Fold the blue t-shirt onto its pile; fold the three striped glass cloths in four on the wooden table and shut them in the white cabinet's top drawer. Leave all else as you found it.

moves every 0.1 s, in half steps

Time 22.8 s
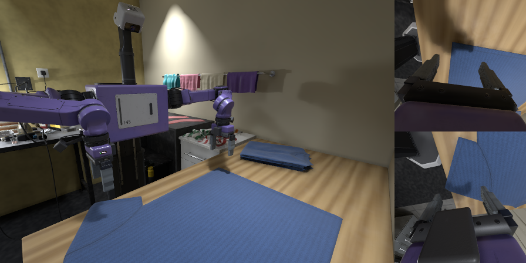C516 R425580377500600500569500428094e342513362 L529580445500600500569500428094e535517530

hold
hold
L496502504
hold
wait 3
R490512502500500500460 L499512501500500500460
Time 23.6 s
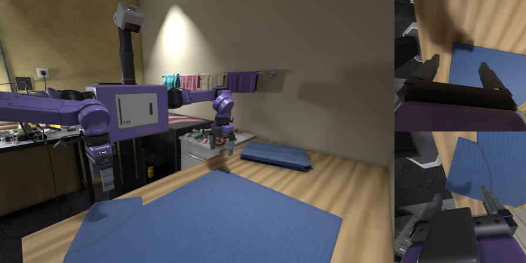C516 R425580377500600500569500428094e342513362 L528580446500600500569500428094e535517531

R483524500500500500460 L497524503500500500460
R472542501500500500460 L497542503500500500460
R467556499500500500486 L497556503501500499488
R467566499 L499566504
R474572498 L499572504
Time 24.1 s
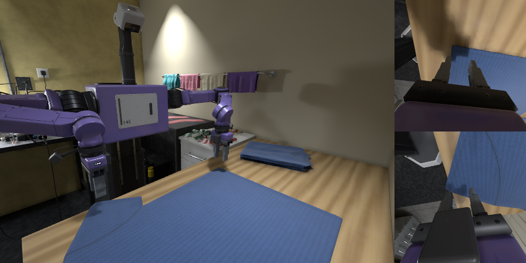C516 R419590377500600500569500428042e337518363 L528590446500600501569501428042e535519529

R483576500 L500576503499500499500
R492574500 L499574501e508530480
R496564502 L499566501
R499550501 L497550503
R497530503 L499530501
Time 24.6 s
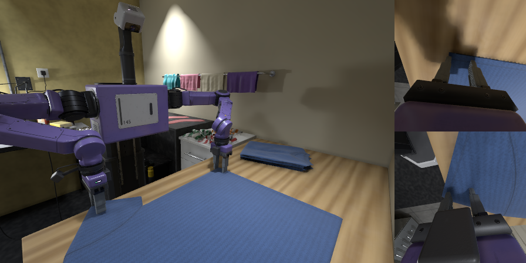C516 R418604376500600500569501428042e339520362 L529604446500600500569500428042e536524527

hold
hold
L499504504
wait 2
R499504501 L497506503
R499508501 L497508503
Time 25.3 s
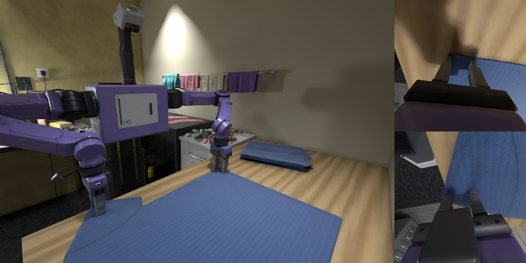C516 R418605377500600500569500428042e340520362 L529604446501600500569499428042e536524527

hold
hold
hold
R499506501500500500497 L497508503501500501497
L497506503
R497504500500500500497 L497506503501500501497
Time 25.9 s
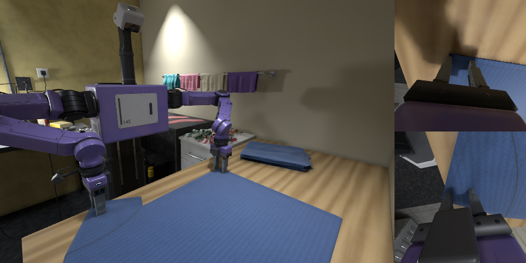C516 R418605377500600500569500428039e340520362 L529605446501600500569499428040e536524527

hold
R497506500500500500497 L500506503501500501497
hold
R499506501499500501497 L499506504501500501497
hold
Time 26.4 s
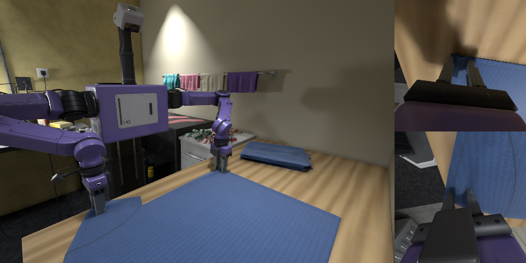C516 R418605376500600500569500428032e340520362 L529604446501600500569499428032e536524527

R499504501500500500497 L497506503501500501497
hold
R496506502500500500497 L497506503501500501497
hold
R496506502501500501497 L499506504500500500497
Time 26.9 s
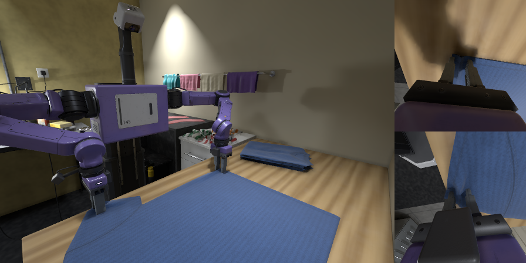C516 R418605376500600500569499428027e340520362 L529604446501600500569499428027e536524527

hold
R497504500500502500497 L497506503501500501497
L497506503501500501500
R499506501500500500497 L497506503501500501497
hold
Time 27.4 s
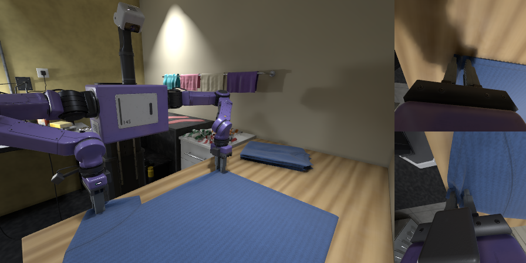C516 R418605376500600500569500428019e340520362 L529604446501600500569499428020e536524527

R497506503501500501497 L497506503501500501497
hold
R496504502500500500497 L499506504501500501497
hold
R496506502500500500497 L499506504500500500497
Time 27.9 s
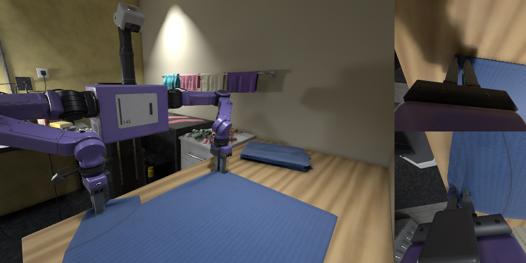C516 R418605377500600500569500428015e340520362 L529604446501600500569500428015e536524527

hold
R499506501499500501497 L497506503500500500497
L497506503501500501500
R499506501500500500497 L497506503501500501497
hold
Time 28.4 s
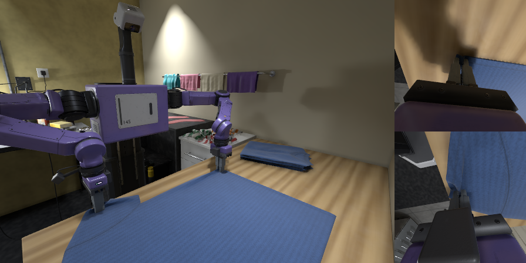C516 R418605377500600499569499428006e340520361 L529604446501600500569499428008e536524527

R496506502501500501497 L499506501501500501497
hold
hold
L500506503500500500500
hold
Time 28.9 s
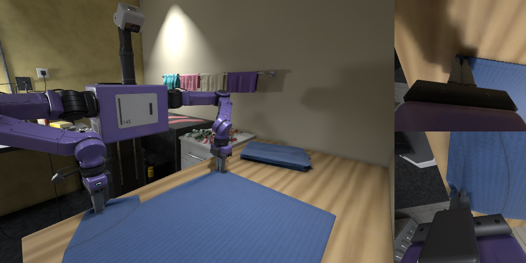C516 R418605377500600500569500428004e340520361 L529604446500600500569500428005e536524527

R497504500 L500506503500500500490
R499496499500500500500 L499502501
R501482496 L500496500
R507464493 L501486499501500501500
R512446487 L506476497
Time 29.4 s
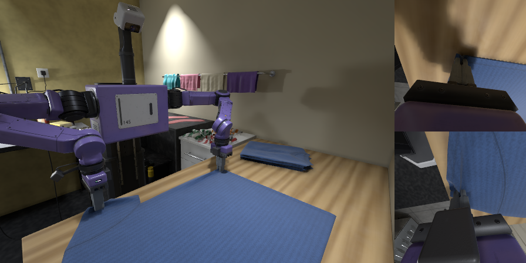C516 R419601376500600500569500428004e339520362 L529603445500600500569500428005e536524527

R517436483e510484496 L507468496501500501500
R521432478e515480493 L507466493501500501500
R523434475499500499500e520478491 L508468491503500503500
R528438471e528466488 L510470490
R530442468 L511472488503500503500
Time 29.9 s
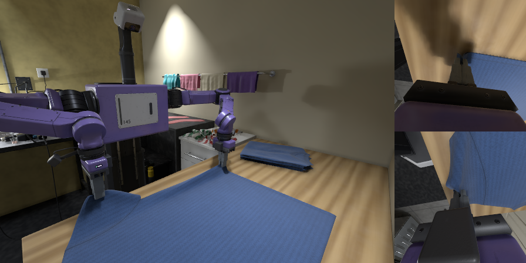C516 R424587370501600499569499428004e340516362 L531596444499600502569502428005e536521526

R533444465499500499500 L512474487
R534446464 L514474486
R537450461497500497500 L514476486501500501500
R540456458497500497500 L514480486
R543462455497500497500 L515482484503500503500
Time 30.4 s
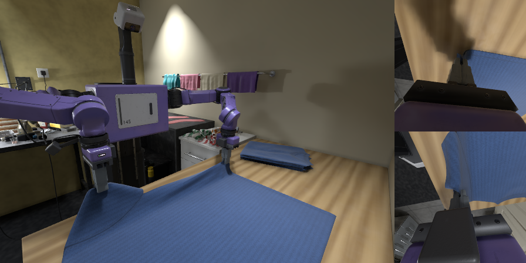C516 R432576362502600498569497428004e346509360 L534591440498600503569504428005e537519523

R546466452497500497500 L517484483
R547470451496500496500 L518486481
R550474451496500496500 L518486481501500501500
R548478449496500496500e553484487 L519488483e505502466
R550482448496500496500e556488487 L518492481501500501500e503504465
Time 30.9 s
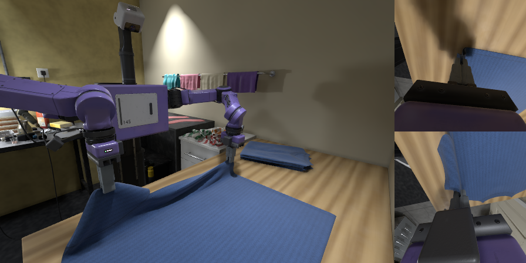C516 R443570351504600496569495428004e355503358 L538587436496600504569506428005e538517518

R550490448496500496500e556494487 L518496481e505506463
R551496446494500494500 L519500480501500501500
R551504446494500494500 L519502480501500501500
R551510446494500494500 L521504481501500501500
R551516446494500494500 L519506480501500501500
